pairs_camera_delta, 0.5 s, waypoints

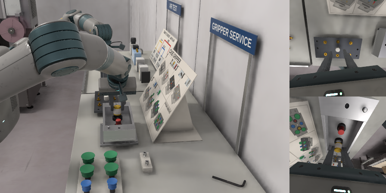R -107 40 1165, -8 54 84, -99 4 -13, 28. L -186 -39 1397, -1 92 38, 31 36 -88, 46. Base. Camera 584, 1 -92 -38

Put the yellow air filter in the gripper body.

R: position x=+0 y=+5 z=+2 grip=-10 | L: position x=+0 y=+0 z=+0 | base forward=+0 left=+0 turn_left=+0.0
